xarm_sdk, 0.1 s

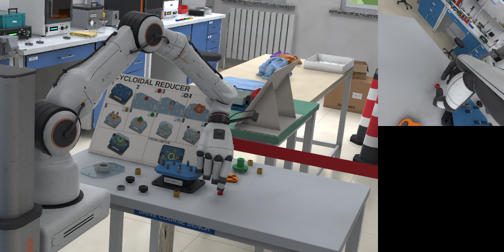R 533 -289 871, -1 0 -100, -94 -34 1, 15, tips 24 41 155, 24 93 156, 9 61 105, -14 57 94, -30 56 85. Base. Camera -1169 -852 1565, 89 36 -27, 39 -92 7
arm.set_servo_cartesian([532.9, -289.4, 870.7, 179.6, 0.4, -70.3])
arm.set_gripper_position(93)
arm.move_thumb(24.2, 40.9, 154.8)
arm.move_index(24.3, 92.7, 156.4)
arm.move_middle(8.6, 61.4, 105.4)
arm.move_ring(-14.0, 57.1, 94.0)
arm.move_little(-30.4, 55.6, 84.8)
base.move(0.0, 0.0, 0.0)

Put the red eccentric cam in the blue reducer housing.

arm.set_servo_cartesian([531.0, -291.3, 851.8, 179.7, 0.0, -70.7])
arm.move_thumb(24.1, 41.0, 154.8)
arm.move_index(24.1, 92.7, 156.4)
arm.move_middle(8.6, 61.5, 105.6)
arm.move_little(-30.2, 55.9, 84.8)
base.move(-0.1, 0.1, 0.0)
